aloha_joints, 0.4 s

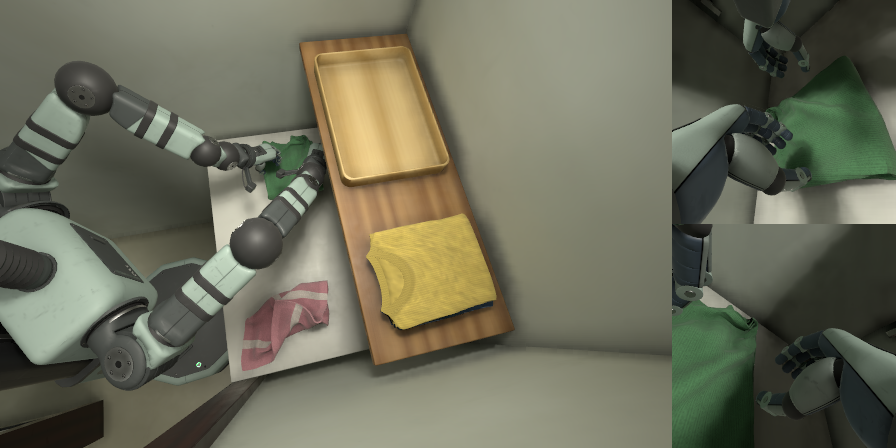R joints 117 6 20 72 -6 -4 -33, 679 -68 79, 17 11 -98, 83 52 20, 36, tips 13 15 104, 18 64 105, 3 63 105, -11 64 102. L joints 126 -3 41 97 40 11 4, 566 11 77, 8 0 -100, -99 7 -8, 36, tips 12 -15 104, 18 -64 105, 3 -64 105, -11 -64 102. Torso joints 623. Base. Camera 301 -398 965, 30 15 -94, 69 -72 10
[2.196, -0.055, 0.715, 1.686, 0.690, 0.192, 0.062, 0.44, 0.012, -0.015, 0.104, 0.018, -0.064, 0.105, 0.003, -0.064, 0.105, -0.011, -0.064, 0.102, 2.034, 0.105, 0.349, 1.260, -0.102, -0.074, -0.584, 0.44, 0.013, 0.015, 0.104, 0.018, 0.064, 0.105, 0.003, 0.063, 0.105, -0.011, 0.064, 0.102, 0.623, 0.000, 0.000, 0.000]

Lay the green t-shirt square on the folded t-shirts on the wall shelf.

[2.159, -0.203, 0.775, 1.658, 0.845, 0.213, 0.280, 0.45, 0.013, -0.015, 0.104, 0.018, -0.064, 0.105, 0.003, -0.063, 0.105, -0.010, -0.064, 0.102, 2.063, 0.187, 0.320, 1.361, -0.124, -0.102, -0.675, 0.44, 0.013, 0.015, 0.104, 0.018, 0.064, 0.105, 0.003, 0.063, 0.105, -0.011, 0.065, 0.102, 0.623, 0.000, 0.000, 0.000]
